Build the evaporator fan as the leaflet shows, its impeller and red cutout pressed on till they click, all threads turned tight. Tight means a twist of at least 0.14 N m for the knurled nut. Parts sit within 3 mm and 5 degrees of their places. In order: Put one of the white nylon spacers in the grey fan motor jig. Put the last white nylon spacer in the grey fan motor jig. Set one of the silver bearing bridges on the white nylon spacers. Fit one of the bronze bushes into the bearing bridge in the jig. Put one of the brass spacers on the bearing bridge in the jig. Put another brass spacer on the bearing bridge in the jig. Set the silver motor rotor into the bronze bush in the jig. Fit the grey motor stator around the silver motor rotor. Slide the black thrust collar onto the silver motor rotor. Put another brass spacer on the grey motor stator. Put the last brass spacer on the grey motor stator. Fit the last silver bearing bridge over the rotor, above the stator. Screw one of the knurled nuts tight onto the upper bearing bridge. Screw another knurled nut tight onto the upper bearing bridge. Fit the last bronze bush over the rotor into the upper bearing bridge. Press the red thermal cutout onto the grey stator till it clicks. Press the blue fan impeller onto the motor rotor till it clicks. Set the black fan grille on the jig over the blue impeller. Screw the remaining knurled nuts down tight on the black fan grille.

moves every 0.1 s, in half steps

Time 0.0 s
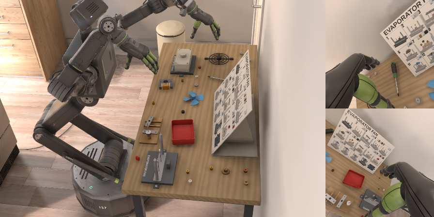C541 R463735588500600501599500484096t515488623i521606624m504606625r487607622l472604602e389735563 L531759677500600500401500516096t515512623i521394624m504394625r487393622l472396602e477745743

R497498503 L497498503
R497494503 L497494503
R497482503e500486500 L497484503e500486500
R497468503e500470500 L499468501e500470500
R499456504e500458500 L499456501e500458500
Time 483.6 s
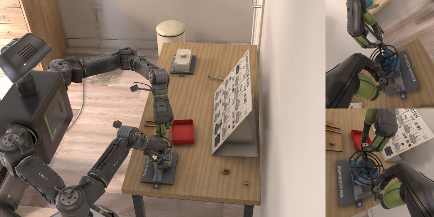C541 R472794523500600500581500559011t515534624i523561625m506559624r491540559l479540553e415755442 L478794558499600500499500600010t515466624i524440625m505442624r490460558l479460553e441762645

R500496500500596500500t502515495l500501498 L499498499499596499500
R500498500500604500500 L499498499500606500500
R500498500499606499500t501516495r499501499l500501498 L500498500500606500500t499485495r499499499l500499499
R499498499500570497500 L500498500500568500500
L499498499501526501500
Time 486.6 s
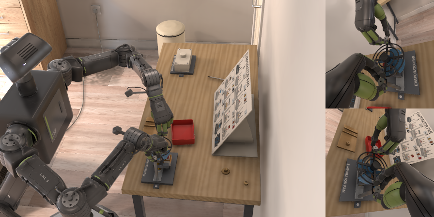C541 R472794524500600499555501583011t514534624i524560625m506560625r490540560l479540554e415757443 L478794557499600501464499593011t517467624i524441625m505440625r490460561l479461555e440760648

R500496500501592499500i498493498m500493497l500500498 L503496500499592499500
R500496500500592500500r500501498l500501498 L501496501499594501500t498485495r500499497l500499498
R500498500500600500500 L503498500499600501500
R500498500500608500500 L503498500500608500500
R500498500501594499500t501509498i499496499m500496499 L503498500500596500500t498492498i499504499m500504498
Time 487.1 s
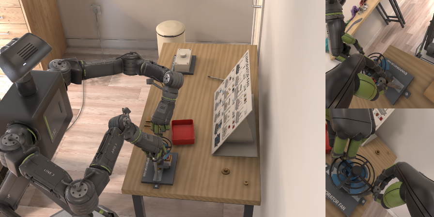C541 R472794524500600500600500499010t515534624i524560625m506559624r491541558l479540552e421756450 L478794558500600500558500581011t517467624i524440625m505441625r491459558l479460553e448762633

R500498500500552497500t500501500i500499500m500499500 L501498499499554501500t500499500i500501500m500501500r500501501e521488451
R499498499500494500500t500499500i500503500m500502500r500499500 L500498500500496500500t500502500i500499500m500498500l500501501
R499498499499434501500t500497499i500505500m500505500 L499498499500434500500t500504499i500497499m500496500
R499498499499400501500t500497499i500505500m500505500 L497498500500400500500t499504500m500496500
R499498499500396500500i500503500e462490449 L497496500497396500500i500498500e461496578
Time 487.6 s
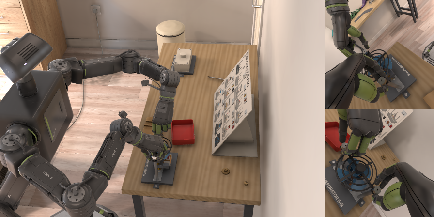C541 R473794524500600499597500526019t515530624i524564625m506563625r491540558l479540552e419757447 L478794558500600501534500594018t517470624i524437625m505437625r491460559l479461554e446762638

R499496499500402500500t500499500 L496496499497402500500t500501500m500498500
R499496499501406499500t500499500m500501500r500500503l500498502 L496496499499408501500t499500500i500498500m500498500r500500502l500500501
R499500499503408500500r500500504l500499505 L499496499500410500500l500500503
R499498499501408501500t501504500i500496500m500496500r499501508l500499508 L499496499500410500500t498496500i499504500m501505500r499500507l500500506e493506507
R497498500500404500500l500500506 L499498499499406499500i500503501m501505500e501544484
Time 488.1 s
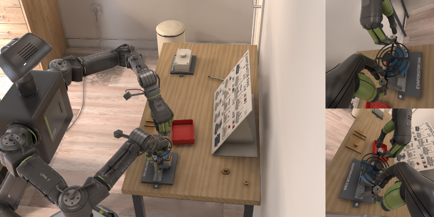C541 R473794523500600499541501591020t514529624i524565625m506564625r491540562l479539557e416757444 L478794557500600500450499587020t516471624i524436625m506436625r490460562l478461557e440759649

R497498500500402500500i500496500 L500498500499400499500i500504500m501505500e513552463
R499500499500396500500t500503500i500495500m500496500r500500501 L499498501500392500500t500501500m500501500r500499501
R499500499501398499500i500501500m500501500 L497498500500396500500t501496499i499502499m500502499l501500499
R497498500501470499500t500503499i499498499m500499499l501500499 L497498497500470500500t502489497i499504499m500505498r500500497l501500497
R496498499500558500500t501510497i499496498m500496498r500500497l501500497 L499498499501558501500t502483495i499507498m500507497r500500497
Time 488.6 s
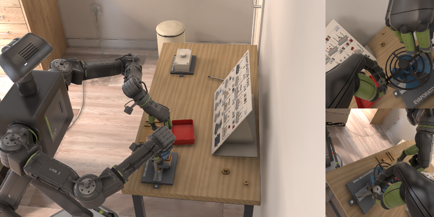C541 R473794524500600500476500597013t515533624i524562625m506561625r490540566l479539559e425758457 L478794557499600500407500537013t516469624i523441625m506441625r490460564l479461558e444767639

R493498499499598499500t501513496i499493498m500494498e456496430 L499496501503598500500t501484495i499506498r500500497l501500497e473484554
R496496502500600500500t502509497i499495498m500496498r500500497l501500497 L499496499500602500500t500484495i499506498m499507497r500500497l501499497e482458543
R499496501501596499500t503510497i499495498m500495498r500500497l501500497 L499498499500596500500i498507498e491460527
R500496500501592499500t504512496i499494498m500494497 L500496500497592500500r500500497l500500498
R499496499501590499500t503514495m500494498r500500497l500500498e490494488 L500496500497590500500r500499497l500500498
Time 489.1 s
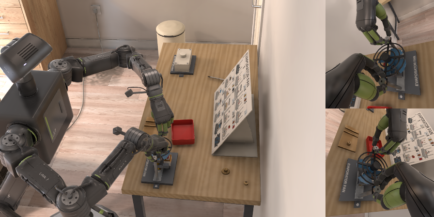C541 R473794524500600499554501584011t515534624i524561625m506560624r490540561l479539555e415755443 L478794558499600500463500593011t516467624i523441625m506441625r490460561l479460555e440761648

R500496500501592499500i499493498r500500497l500500498 L500498500500592500500
R500496500501594499500l500501498 L499498499500592500500i499508497r500499498l500499498
R500496500500598500500i498492498r500501497l500501498 L500498500500598500500
R499498501500606500500 L500498500500608500500
R499498501501598499500t501509498i499496499m500497499r500500499 L500498500500598500500t500491497i499505498m500504498
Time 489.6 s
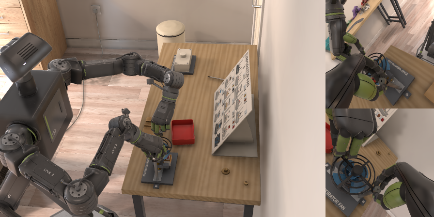C541 R472794524500600500600500501011t515534623i523560625m506559624r490541557l479540552e420755449 L478794557499600499558501582011t516467624i524440625m505442625r490459558l478459552e447762633

R500498500499558499500t500502500i500499500m500499500r500499501l500500501e529494543 L500498500501556499500t500499500i500501500m500501500
R499498499497502500500t501499500i501502500m500502500 L499498501501500499500t500502500i500499500m500498500l500500501
R499496499499440501500t501497500i501505500m500504500r500500501 L497498500501440499500t499504500i499497500m500496500e480504552
R499496499499402501500 L497498500501402499500t499504500i499497500m500496500
R499498499500398500500i500502500e461490448 L496498502500398500500t500502500m500497500
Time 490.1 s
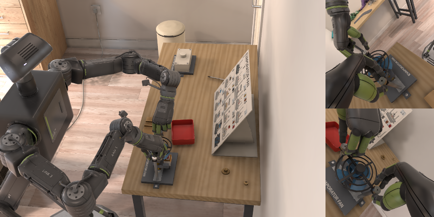C541 R473794524500600499597500525018t515530624i524564625m506562624r490540558l478540553e419754447 L478794557500600500536500593018t516470624i523437625m505438625r490459558l478459553e446762637

R500498497500404500500t500500499 L497498500500406500500t500501500i500499500m500497500r500500501
R500496497500408500500t500499500i499500500m500502500r500500502l500500502 L497498500500410500500i501498500r500500503l501502503
R499498499501410501500i500501500m500503500 L499498499500408500500t499501500m501498500r500501503
R497500500501410501500t500503501i500496501m500497501r500500507l501499506 L499496499499410499500t499496500i501505500m501504500r500501507l501501506e489500515
R497498500501406499500m500497501 L497496497499408499500i500505500e500532489
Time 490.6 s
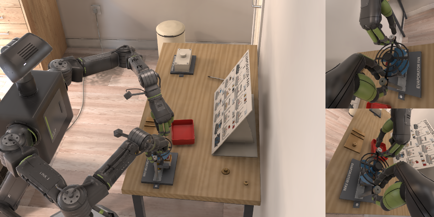C541 R473794524500600499537501593018t515530624i524563626m506563625r491540563l479539557e416755443 L478794558500600500446500584018t515470624i524437625m506437625r490460563l479461558e440761648

R499498499501404499500t500504500i500495500m500496500e535536551 L497498500500404500500i500505500l500500503e509552467
R499500499500396500500t500503500 L497500500499394501500t501501500
R499500499500390500500t500506498i499495498m500497499r499500500 L499500499500388500500t501495499i499503499m500501499
R499498499500452500500t501512496i498493498m500494498r500500497l500500498 L499498499501452499500t502489497i499505498m499504498r500500498l500500498
R496498499499544499500t501516494i498491497m500492497 L497496500501544499500t502483495i498507497m499506497r500500497l501500497
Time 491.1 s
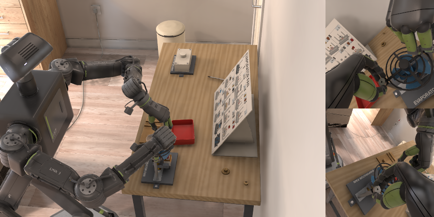C541 R473794524499600500473500596011t516534624i524560626m506560625r490540564l479539558e425759458 L478794557500600500406500534013t514469624i524441625m506441624r490460565l479461558e444769638

R496498499499596499500m500494497r500500497l501500497 L499496501501594501500i499506498
R496496499501602499500t501513496r500500497l501501497e456492435 L500498500501604501500t502484495i499507498r500500497l501499497e481472545
R497496500501598499500t502515495i498491497m500493497r500500497 L501498499500600500500t500486495i499508497m500505498r500500497e490456534
R500496500501596499500t503515495r500500497l500500498 L500496500497596500500l500500498
R500496500501592499500r500500497l500500498e490494488 L500496500499592501500r500500497l500500498
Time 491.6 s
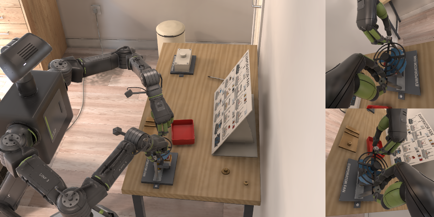C541 R472794524500600499560500580010t514534624i524559625m506560625r491540560l479540554e415757443 L478794558500600500469500595010t516466623i524440625m505442623r491460560l479461555e440762648

R501496499500592500500l500500498 L500498500500592500500
R501496499500594500500 L500496500500594500500t499486496i498508498r500499497l500499498
R500496497501596499500r499501498l500501498 L500496500500596500500
R499498499500606497500 L500498500500604500500
R499498499499600499500 L500500500500600500500t498487495i498509497r499499499l500499499
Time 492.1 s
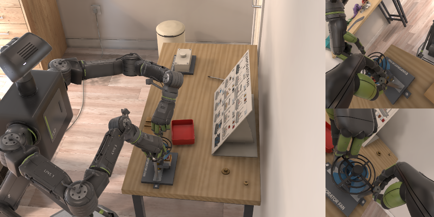C541 R472794524500600500600500502010t515534624i524559625m506559625r490541557l479541552e420757449 L478794558500600500556501583010t516466624i524440625m506441624r491459557l479460552e447763634

R500498500499560499500t503516495r500502499l500501499 L500498500500560500500
hold
Lt498488496r500498499l500499499
hold
R500498497501500501500t502511497i499495499m500496499 L500498500500500500500t499492498i499506498m500504499r500499500
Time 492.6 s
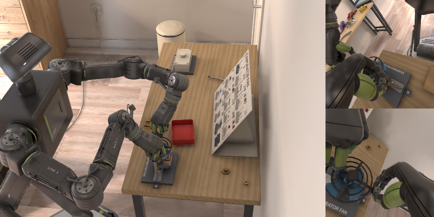C541 R472794524501600499599499485010t515534624i524559625m506559624r490542556l478542551e424757455 L478794557499600499569501572010t515466624i523440625m506441624r490457556l478458551e450762627

R499498499t500503500i500499500m500499500 Lt500498500i500501500m500501500r500501501l500501501
R499498499501486501500t500499500i500501500m500502500 L499500499500486500500t500501500i500498500m500499500
R499498499500442500500t500497500i500504500m500504500e474494457 L499500499503442500500t500503500i500496500m500496500e481500550
R499498499500404500500t500496499i500505499m500505499 L496498499503404500500t500503500
R497496497500394500500i500504500e458490442 L494496500500394500500
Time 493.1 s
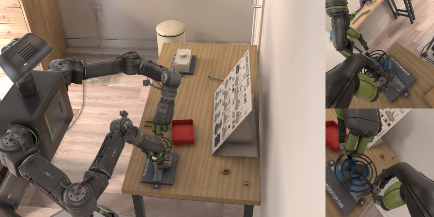C541 R473794524500600499595501532019t515529624i524563625m506564624r490542556l478542551e419756447 L478794557499600501528500596017t515469624i524437625m505437624r490458557l478459552e446763636

R497496500500400500500t500498500m500502500 L493496499499402499500t500501500i500498500
R499496501503406500500i500502500m500501501r500500503l500499504 L496498499499408499500i500497500r500501501
R499498501503408500500m500501501r500499504l500499503 L499498499497410500500t500501500i500498500m500499500r500500503l501501502
R499498499503410500500t500505500i499495500m500496501r500498509l501498508 L499498499499408501500t500496500i500505500m501503501r500501509l501502508e488506516
R499498499500406500500i499495500 L499498499500406500500i500505500m501503501e500532489
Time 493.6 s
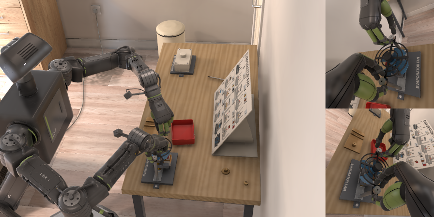C541 R473794524500600500537500593018t515530624i524563626m506563626r490540563l479539557e416757444 L478794557499600500445500584017t515469624i524436626m506438625r490460563l479461557e439762648

R499498499500402500500t500505500i500495500m500495500 L499498499500402500500t500498500i500506500m501503501
R499500499500396500500t500504500i500499500m500496500 L499498499500394500500i500501500m500500499
R499500499501390499500t500501499i500498499m500499499 L499498499500390500500t501492498i499503499m500503499r500500499l500500499
R496498499501452499500t500507498i499495499m500496498r500500499l500500499 L499498499500452500500t502485495i499506497m499505497r500500497l501500497
R496498499500544500500t501513496i499492498m500494497r500500497l500500497e479498464 L499498499501544499500t503483494i499507497m499506497
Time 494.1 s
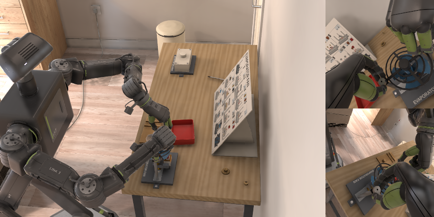C541 R473794524500600500473500596012t515532624i524560625m506560625r490540565l479539559e425759457 L478794557499600499406500534012t514468624i523441625m506441624r490460564l479461558e444767639

R494498497499596499500t501516495i499493498m500494498l501500497 L497496500503596500500t504482494m500506497r500500497l501499497
R496498499500604497500t502511496i499495498m500496498r500500497 L499496499500604500500t502483495i499507498m500505499r500500497l501500497e478464548
R497498500501598499500t503513496i498495498m499494498r500500497l501501498 L500496497500600500500t501485496i498509498e491450530
R499496499503594500500t504514496i498494498m499493497l500500498 L499496499499592499500t500485495m500505498r500500497l500500498
R499496499501592499500t504515495r500500497l500500498e488490484 L499498499497590500500l500500498
